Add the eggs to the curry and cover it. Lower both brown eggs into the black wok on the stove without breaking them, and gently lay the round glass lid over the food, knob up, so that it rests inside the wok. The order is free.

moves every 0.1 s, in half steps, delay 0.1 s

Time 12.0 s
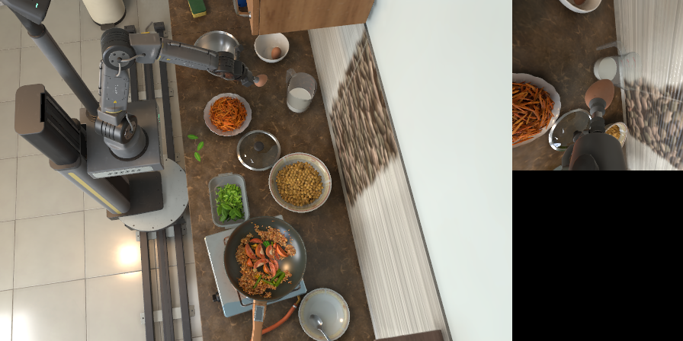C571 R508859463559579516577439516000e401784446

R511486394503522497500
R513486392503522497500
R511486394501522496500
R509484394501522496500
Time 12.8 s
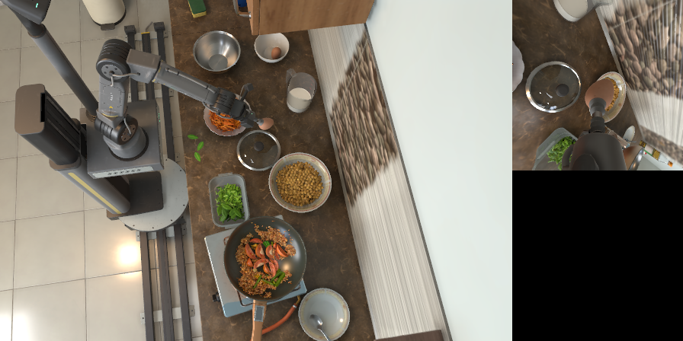C571 R512853416566575497575435489000e401780434

R499486393501522496500
R497486394500522497500
R496486393500522497500
R496486393500522494500
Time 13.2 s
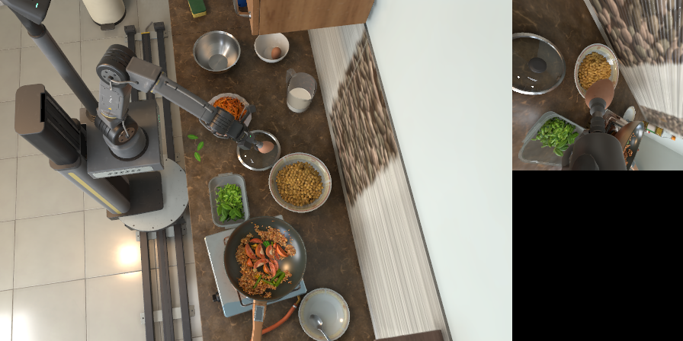C571 R512850392567573487570432477000e403780429

R495486394500522494500e524506490
R493486395500520497500e528508491
R495488394500520497500e534510485
R497488391500522494500e538514481
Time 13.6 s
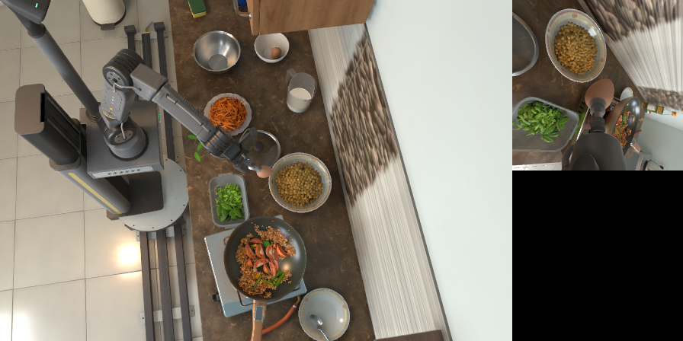C571 R511847369566571476563430466000e409781426

R497490394500520494500e542516480
R497490394500520497500e546520475
R499492393500520497500e549524473
R499494393500518497500
